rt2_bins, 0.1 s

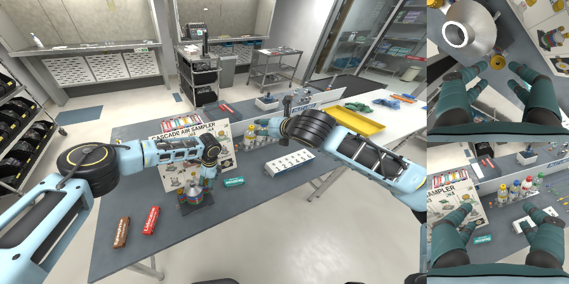R 544 -260 380, 81 -7 -58, -9 -100 0, 83, tips 19 -50 131, 19 49 131, -19 49 131, -19 -49 131. L 488 -29 141, 0 0 -100, 90 -44 0, 33, tips 18 25 131, 19 -25 131, -19 -26 131, -19 26 131. Base. Camera 137 -10 698, 73 -7 -68, -10 -100 0

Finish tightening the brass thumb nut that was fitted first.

0 128 128 128 128 128 128 67 128 128 128 128 128 128 128 128 128 128 128 128 128 128 129 128 128 128 178 128 128 128 128 128 128 128 128 128 128 128 128 128 128 128
